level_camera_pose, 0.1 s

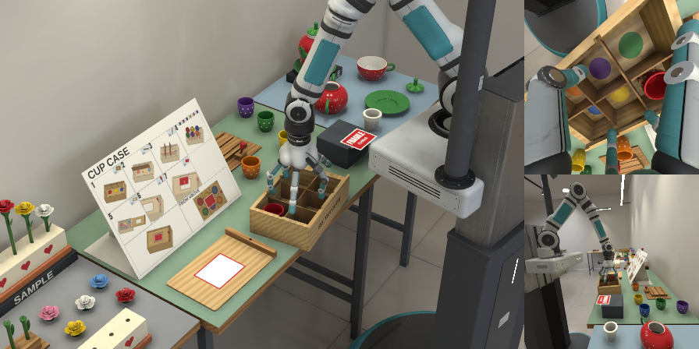R 85 1344 1782, 0 100 0, -89 0 46, 115, tips 0 -66 147, 113 -36 129, 39 53 147, -38 53 147, -112 -36 129. Base. Camera 1435, 0 59 81, 100 1 0
R521836695500600500411500546115t500500500i500500500m500500500r500500500l500500500 B500500500

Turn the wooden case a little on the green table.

R521839696500600500411500546119t500497500i499500500m502503500r498502500
